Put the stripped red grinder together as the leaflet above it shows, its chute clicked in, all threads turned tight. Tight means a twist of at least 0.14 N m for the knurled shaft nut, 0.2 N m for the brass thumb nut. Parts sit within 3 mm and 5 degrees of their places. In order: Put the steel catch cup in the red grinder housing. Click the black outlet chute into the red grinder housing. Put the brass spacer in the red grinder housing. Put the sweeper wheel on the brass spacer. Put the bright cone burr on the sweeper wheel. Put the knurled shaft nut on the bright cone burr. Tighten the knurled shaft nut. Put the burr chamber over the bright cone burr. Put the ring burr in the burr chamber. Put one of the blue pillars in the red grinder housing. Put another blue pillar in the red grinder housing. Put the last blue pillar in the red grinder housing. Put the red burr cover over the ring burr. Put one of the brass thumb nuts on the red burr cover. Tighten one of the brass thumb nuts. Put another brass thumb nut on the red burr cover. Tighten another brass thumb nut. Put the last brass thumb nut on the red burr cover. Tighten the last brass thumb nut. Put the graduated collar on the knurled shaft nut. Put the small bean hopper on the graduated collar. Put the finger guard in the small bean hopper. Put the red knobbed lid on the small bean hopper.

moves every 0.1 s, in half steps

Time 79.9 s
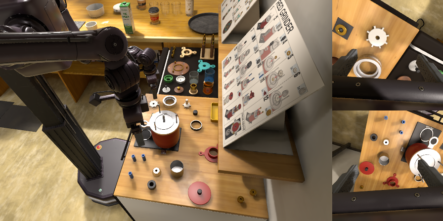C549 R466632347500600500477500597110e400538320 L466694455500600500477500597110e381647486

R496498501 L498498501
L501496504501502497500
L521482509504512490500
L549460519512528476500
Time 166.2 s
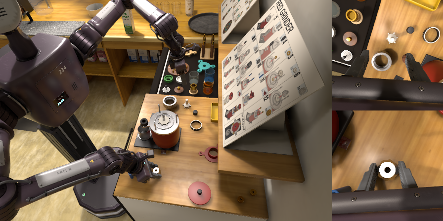C549 R473710346550584518534500406039e388617289 L507668445517599502509500400067e448587500

R500438511e501468502
R502420521e505460507
R504408531501500502500
R508404540
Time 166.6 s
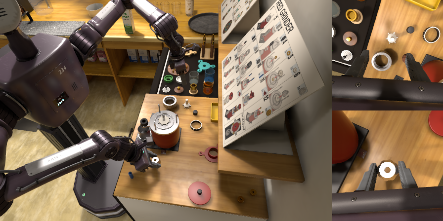C549 R474693351550585518534500406039e388608290 L507668445517599502509500400067e448587500

R508404542
R506404543
R507404545
R509406548e522450532
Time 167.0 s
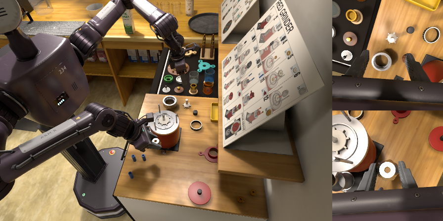C549 R477672361550585518534500406039e391599294 L507668445517599502509500400067e448587500

R509412555e527450539
R513420564e531458544
R516438576500498500500e539466553
R517456584
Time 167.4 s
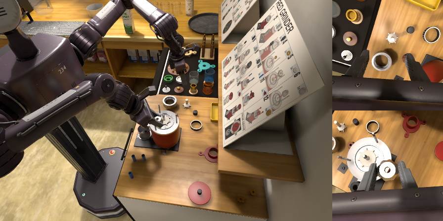C549 R480657376549585519535500406039e398589304 L507668445517599502509500400067e448587500

R517482584
R516506576501500497500
R509528548
R502538521
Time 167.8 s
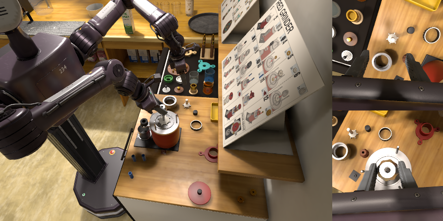C549 R484660390550585519535500406039e407588316 L508669446517599501509500400067e448587500

R497534503
R496524500
R496510500
hold
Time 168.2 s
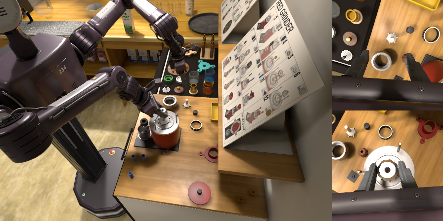C549 R484665390550584519535500406039e409591316 L507668445517599502509500400067e448586500

hold
hold
hold
R497498499
hold
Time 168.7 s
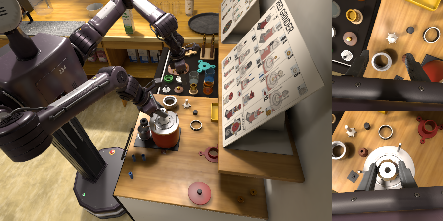C549 R484665390550584519535500406039e409591316 L507668445517599502509500400067e448587500

hold
R497500499
R497504499
R497508499
R496506500
